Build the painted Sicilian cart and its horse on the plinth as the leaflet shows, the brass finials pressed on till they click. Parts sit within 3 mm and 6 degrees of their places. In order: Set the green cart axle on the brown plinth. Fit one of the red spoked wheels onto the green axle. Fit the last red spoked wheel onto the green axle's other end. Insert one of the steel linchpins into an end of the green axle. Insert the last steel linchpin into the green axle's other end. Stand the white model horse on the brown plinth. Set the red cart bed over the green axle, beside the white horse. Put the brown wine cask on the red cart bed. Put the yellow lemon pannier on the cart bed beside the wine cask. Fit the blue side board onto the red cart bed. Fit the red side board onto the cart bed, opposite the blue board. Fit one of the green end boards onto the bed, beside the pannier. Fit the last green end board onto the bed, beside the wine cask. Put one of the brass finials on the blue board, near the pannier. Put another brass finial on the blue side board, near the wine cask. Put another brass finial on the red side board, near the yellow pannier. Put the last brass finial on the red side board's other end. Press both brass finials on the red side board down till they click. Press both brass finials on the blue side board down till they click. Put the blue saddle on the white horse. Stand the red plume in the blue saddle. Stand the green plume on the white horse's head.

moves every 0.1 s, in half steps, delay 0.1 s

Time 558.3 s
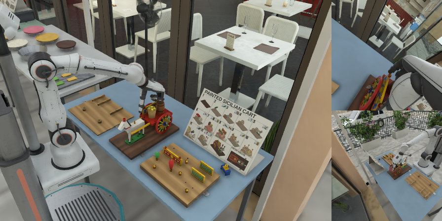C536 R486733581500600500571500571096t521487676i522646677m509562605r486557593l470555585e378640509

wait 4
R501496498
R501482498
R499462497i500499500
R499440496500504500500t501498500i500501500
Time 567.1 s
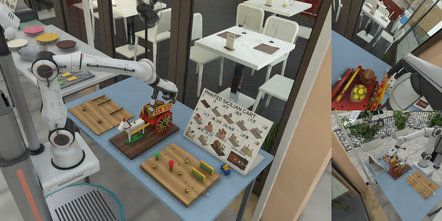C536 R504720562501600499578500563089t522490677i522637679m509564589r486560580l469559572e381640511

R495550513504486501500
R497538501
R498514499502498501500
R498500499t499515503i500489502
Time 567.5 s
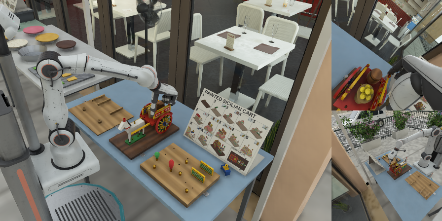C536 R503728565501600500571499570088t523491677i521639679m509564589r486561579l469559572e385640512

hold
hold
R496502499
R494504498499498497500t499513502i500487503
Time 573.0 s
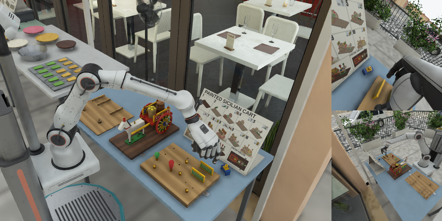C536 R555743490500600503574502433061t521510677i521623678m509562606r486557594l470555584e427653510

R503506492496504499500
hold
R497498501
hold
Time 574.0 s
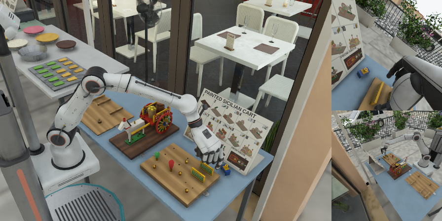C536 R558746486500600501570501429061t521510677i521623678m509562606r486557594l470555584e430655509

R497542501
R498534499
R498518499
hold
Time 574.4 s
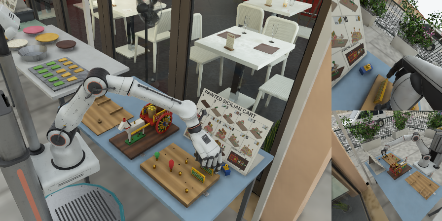C536 R558754487500600501570501429061t521510677i521623678m509562606r486557594l470555584e432656509

hold
Rt500503500i500498500
Rt500509500i500492500
Rt501511498i500488496
Rt501509496i500495498
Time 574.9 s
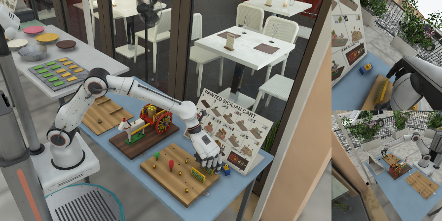C536 R558755487500600501570501429056t521513677i521620678m509562606r486557594l470555584e433656509

Rt500506500i500495501m500500498r500500499l500500499
Rt500509501i501491502m500499495r500500496l500501497
R497494501t500511501i501485500l501500496
R497480501t500512500m500500495r500500496l501501496
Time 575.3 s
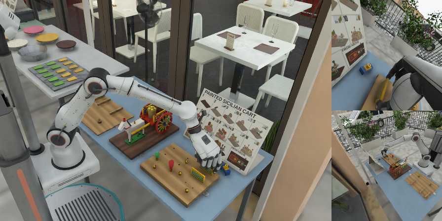C536 R558755487500600501570501429047t521519676i521614678m509562603r486557592l470556583e433656509

R497464501500498500500t500514499i501486499m500500495r500500496l501501496
R498456499r500500496
R496460499t501514499m500500496r500501496l500501497
R498476499m500500496r500501496l500501497
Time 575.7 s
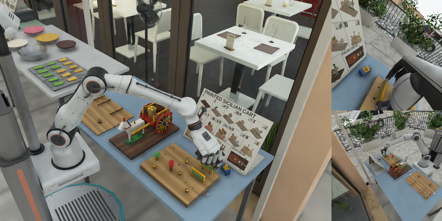C536 R558748487500600501571500429046t521519676i521613678m509561597r486557587l470557578e431655509

hold
Rm500501496r499501497l500501497
hold
R493494502m500501497r499502498l500501498
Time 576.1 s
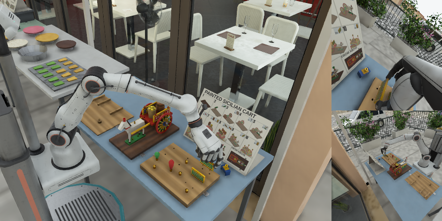C536 R558746487500600501571501429046t521520677i521613678m509562592r486558582l470558574e430655509

R478480503m500502498r500502498
R458462504501500498500
R439444506r500502499
R427434508503500499500
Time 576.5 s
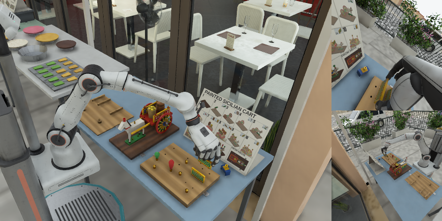C536 R554742487501600501571500429048t521520677i521613678m509564589r486560580l469559573e425652509

R422430511503500499500
R419434514
R415442525502500501500
R413452535504500501500
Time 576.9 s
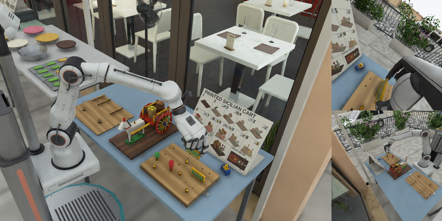C536 R538728489503600502571499429048t521520677i521613678m509564589r486561580l469559572e407644510

R416464545504500501500
R418474554
R419486563502500501500
R421494568504500501500
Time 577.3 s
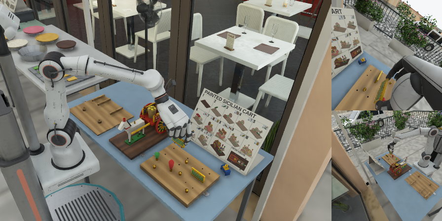C536 R519720499505600504571499429048t521520677i521613678m509564589r486561580l469559572e387640511

R423500568504500501500
R425500569504500501500
R424500571504500501500
R426502574504500501500
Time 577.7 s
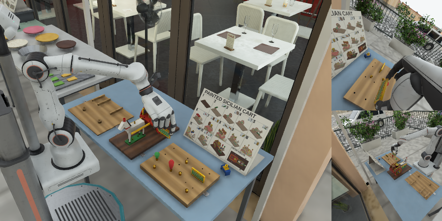C536 R503719513507600505570499429048t521520677i521613678m509564589r486561580l469559572e371641509

R431506577
R439510583504500501500
R450516588
R461522592505498504500
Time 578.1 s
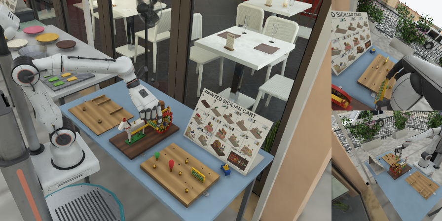C536 R488720530509599506570498429048t521520677i521613678m509564589r486561580l469559572e363642502

R473526596505498504500
R480528595
R486526582504500501500
R489520562
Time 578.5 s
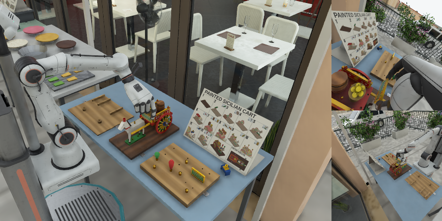C536 R481725550509599507570499429048t521520677i521613678m509564589r486561580l469559572e370641502

R494510536
hold
hold
hold
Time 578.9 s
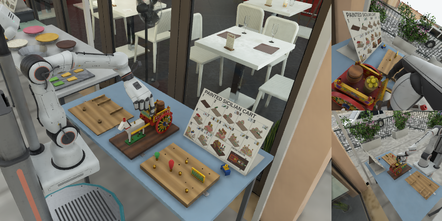C536 R479728559509599508570499429048t521520677i521613678m509564589r486561580l469559572e374641504

hold
hold
R503500499
hold
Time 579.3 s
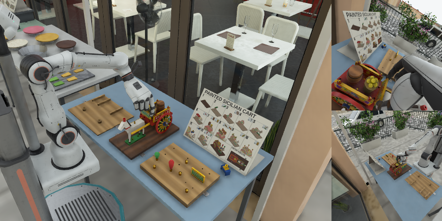C536 R479728559508599508570500429048t521520677i521613678m509564589r486561580l469559572e374641504

R500500500
hold
hold
R500502500
R500506500
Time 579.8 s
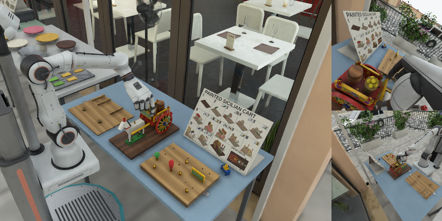C536 R479728559508599509570500429048t521520677i521613678m509564589r486561580l469559572e374641504

R500510500500498500500
R501512498
R501512498
R500512500
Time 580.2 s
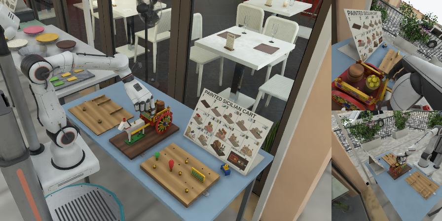C536 R480730559508599508571500429048t521520677i521613678m509564589r486561580l469559572e374641505

R502512501
R502512501
R500508500
hold
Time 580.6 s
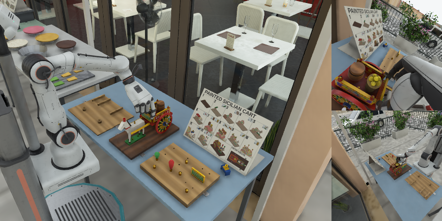C536 R480733559508599508571500429048t521520677i521613678m509564589r486561580l469559572e375640506

hold
Rt500510499i501490499
Rt500503500i500497500
Rt500499500i500501500
Rt500499500i500501500
Rt500498500i500502500
Rt500498500i500502500
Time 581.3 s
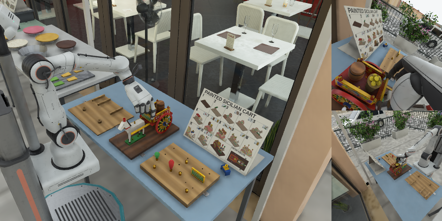C536 R480733559508599509571500429050t521518677i521615678m509564589r486561580l469559572e375640506

Rt500494500i500505500m500499503r500499502l500499502
Rm500499508r500500505l501497504
Rm500499508r500498505l501497507
Rm500500509r500495506l501499505
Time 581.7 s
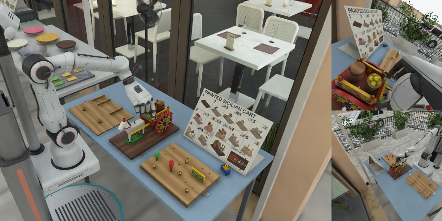C536 R480733559508599509571500429057t521513677i521620678m509563593r486560582l469558575e375640506

R501496498m500499508r500497506l500500503
R501482498m500499506r500498505l500500502
R502464494t500498500i500502500m500499504l500500502
R516454478r500500503l501500502
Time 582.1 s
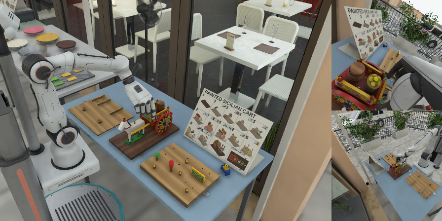C536 R480731559508599509571500429058t521512677i521621678m509562604r486556590l469556580e375641505

R534452459497500501500l501500502
R549464439r500501502l500500502
R561478424497500501500l500500502
R565488417497502501500
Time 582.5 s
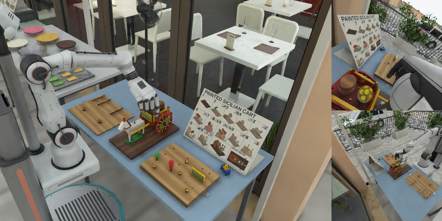C536 R486722551507599508571501429060t521510677i521622678m509561605r486556593l470556583e373641505

R564490419497502501500
R564494419496500501500
R564498419
R564500419496502499500
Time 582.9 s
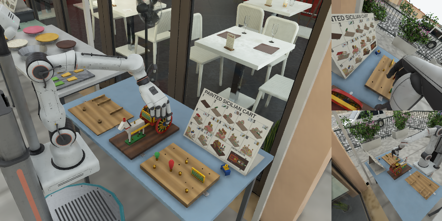C536 R501720534504600507571502429060t521510677i521622678m509561605r486557593l469556584e376640509

R565498417496502501500
R565500417
R564500419494500498500
R564504419494500498500
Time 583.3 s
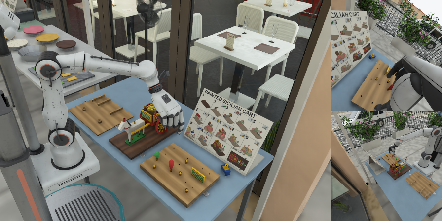C536 R515720516502600506571503429060t521510677i521622678m509561605r486557593l469556584e386640512

R566508421496502501500
R564520421496502501500
R561532424
R554548430496500499500
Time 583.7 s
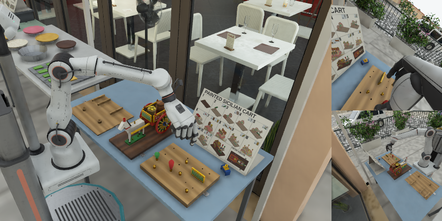C536 R529722498500600503571502429060t521510677i521622678m509561605r486557593l469556584e399642512

R553560434
R548570441496502499500
R544570446
R536562458496500499500
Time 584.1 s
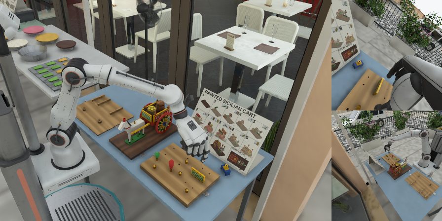C536 R541735483499600502570502429060t521510677i521622678m509561605r486557593l469556584e414646509

R526548467
R512526483
R502508494
hold
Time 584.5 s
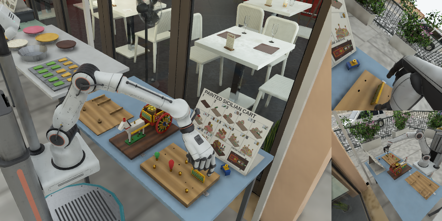C536 R547746476498600501570502429060t521510677i521622678m509561605r486557593l469556584e422650506

hold
hold
hold
hold
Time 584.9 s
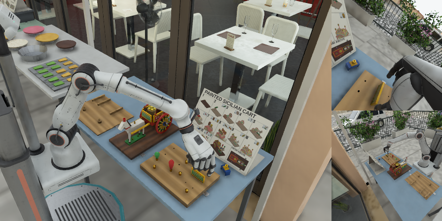C536 R547746476499600500570501429060t521510677i521622678m509561605r486557593l469556584e422650506

R497498503
hold
hold
hold
R498518499
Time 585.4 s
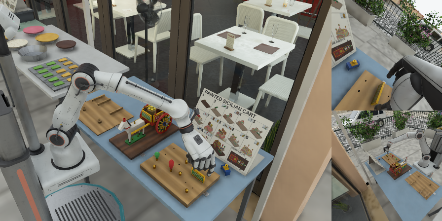C536 R547746476499600500570501429060t521510677i521622678m509561605r486557593l469556584e422650506

R498536499
R498542499
R498532499
R497518501
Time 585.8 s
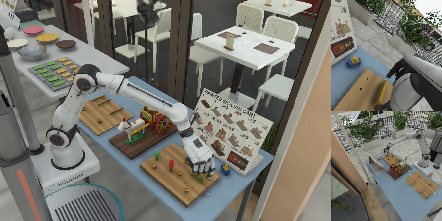C536 R547752476499600501570501429060t521510677i521622678m509561605r486557593l469556584e424651506

R497504501
hold
hold
Rt500506500i500494500
Rt501510500i501489497
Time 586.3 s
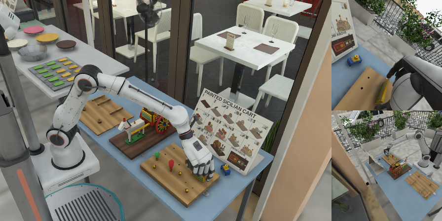C536 R547754476499600500570501429060t521510677i521622678m509561605r486557593l469556584e424651506

Rt500512495i500488493
Rt500506498i500496501
Rt500507501i500494503m500500497r500501498l501500498
Rt501510502i502488503m500499495r500500496l501501496
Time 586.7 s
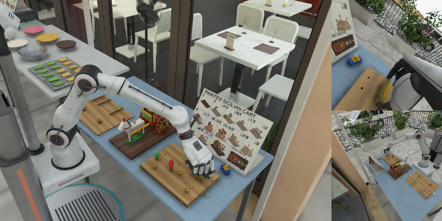C536 R547754476499600500570501429048t521518674i521614674m509561605r486557593l469556584e424651506

R497488501t501511501i502486500r500500496
R497472501t501514499i502485497m500500495r500500496l501501496
R497460501m500500495r499500496l501501497
R498458499m500500496r499500496l500501497
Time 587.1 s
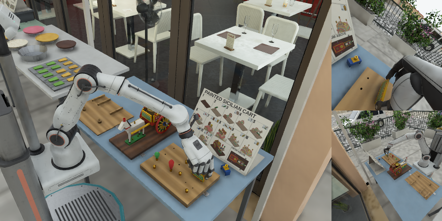C536 R547752476499600500570501429046t522519677i522613678m509561600r486557589l470557580e424651506

R498466499m500500496r500501496l500500497
Ri500487499m500500496r500501496l500501497
Rm500500496r500501496l500501497
Rm500501497l500501497
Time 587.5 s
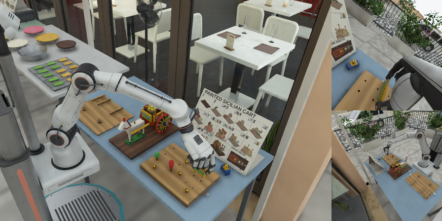C536 R547745476499600500570501429046t522519677i522612677m509561594r486558584l470558576e422650506

Rm500502498r500502498
R500488511
R507472530t500514499i502486498m500502498r499502499
R513454549
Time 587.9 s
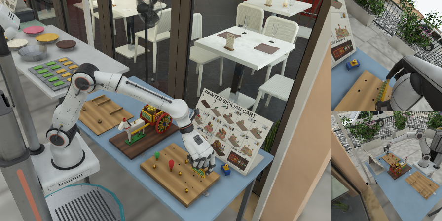C536 R547745477499600501570501429047t522519677i521613677m509563591r486559581l469559573e422650507

R515442565
R516434576499500502500
R517434580499500504500
R512442581r500501499
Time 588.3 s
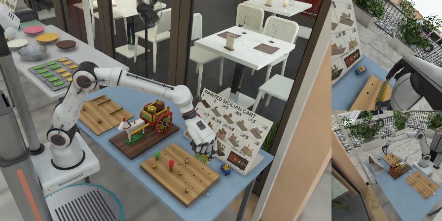C536 R551733490499600500570500429048t521518677i522612677m509564589r485560580l469559573e422650511

R506448587499498502500
R496456590499500502500
R488468593499500504500
R480478595
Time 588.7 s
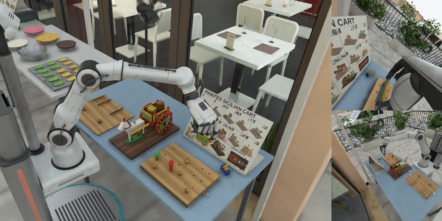C536 R552722509498600499570501429048t521518677i522612677m509564589r486561580l469559572e424651516

R473488596
R466494596499500502500
R464498598501500504500
R464498596
